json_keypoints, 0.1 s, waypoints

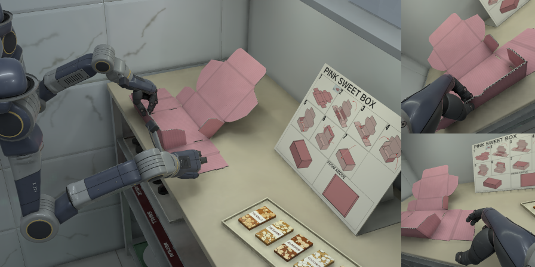R 495 -119 54, 9 74 -67, 99 -11 1, 73, tips 15 3 125, 24 91 125, 6 91 126, -10 40 66, -21 39 59. L 494 182 57, 3 0 -100, -100 -2 -3, 0, tips 14 -37 124, 24 -48 125, 6 -48 124, -10 -43 56, -22 -42 51. Base. Camera 45 -1352 984, 32 78 -54, 92 -38 0
{"right": {"points": [484.4, -207.6, 134.1, 448.7, -114.2, 53.0, 541.1, -124.2, 54.1], "thumb": [14.7, 3.2, 124.6], "index": [24.2, 91.3, 125.4], "middle": [6.3, 91.0, 125.5], "ring": [-9.5, 40.0, 66.3], "little": [-21.2, 38.9, 59.2]}, "left": {"points": [490.7, 181.8, 176.5, 484.5, 181.7, 56.2, 504.4, 182.1, 56.8], "thumb": [14.4, -37.2, 123.9], "index": [23.5, -48.4, 125.1], "middle": [6.3, -48.5, 123.8], "ring": [-10.1, -42.9, 55.9], "little": [-21.9, -41.9, 51.0]}, "base": [0.0, 0.0, 0.000]}

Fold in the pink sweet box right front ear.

{"right": {"points": [472.4, -240.8, 115.5, 450.8, -134.3, 46.5, 541.2, -156.8, 46.5], "thumb": [14.8, 3.3, 124.6], "middle": [6.2, 91.2, 125.5], "ring": [-9.6, 40.2, 66.3], "little": [-21.4, 38.9, 60.0]}, "left": {"points": [490.5, 182.0, 164.7, 484.1, 182.1, 44.4, 504.2, 182.5, 45.1], "thumb": [22.1, -79.8, 98.2], "index": [16.5, -27.2, 113.7], "middle": [3.5, -29.0, 111.0], "ring": [-10.2, -43.2, 55.6], "little": [-21.5, -41.9, 51.2]}, "base": [0.1, -0.1, 0.000]}
